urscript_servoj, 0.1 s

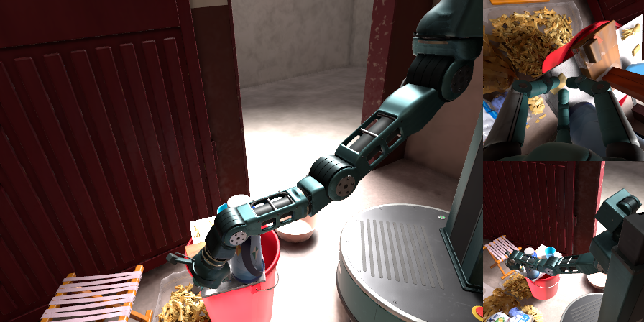R joints -40 51 38 -8 -55 145, 597 326 350, 31 -39 -87, -40 -88 26, 13, tips 0 -16 151, 12 7 151, -13 7 151. Torso joints 163. Camera 291 795 979, 32 -83 -46, -95 -31 -9
servoj([-0.7040, 0.8874, 0.6576, -0.1432, -0.9640, 2.5266])
rq_move(233)
set_thumb([0.000, -0.016, 0.151])
set_index([0.012, 0.007, 0.151])
set_middle([-0.013, 0.007, 0.151])
set_torso([0.163])

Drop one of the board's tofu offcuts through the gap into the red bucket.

servoj([-0.7048, 0.8829, 0.6787, -0.1422, -0.9811, 2.5248])
rq_move(234)
set_thumb([0.000, -0.017, 0.151])
set_index([0.011, 0.007, 0.151])
set_middle([-0.012, 0.007, 0.150])
